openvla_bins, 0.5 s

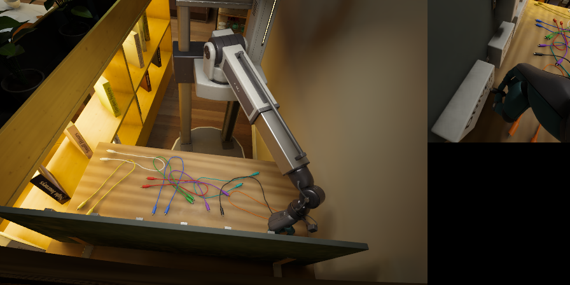R 251 374 811, 16 89 43, -97 7 22, 0, tips 16 36 104, 19 56 103, 7 33 70, -8 28 64, -17 31 56. Base. Camera 899, 9 -58 -81

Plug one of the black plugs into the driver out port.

128 134 125 128 128 128 1 129 132 123 129 125 124 128 128 128 128 128 128 128 128 128 128 128 128
